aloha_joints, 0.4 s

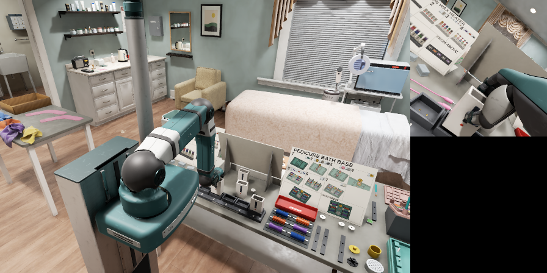R joints -89 74 103 -56 7, 52 577 123, -6 37 -93, 11 92 36, 34, tips 15 22 124, 21 72 125, 4 72 125. Torso joints 904. Base. Camera 436 -417 958, -37 80 -46, 90 43 1
[-1.552, 1.290, 1.795, -0.969, 0.117, 0.36, 0.015, 0.022, 0.124, 0.021, 0.072, 0.125, 0.004, 0.072, 0.125, 0.904, 0.000, 0.000, 0.000]

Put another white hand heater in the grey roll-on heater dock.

[-1.554, 1.362, 1.734, -0.978, 0.118, 0.21, 0.017, 0.041, 0.119, 0.021, 0.060, 0.123, 0.005, 0.068, 0.124, 0.904, 0.000, 0.000, -0.001]
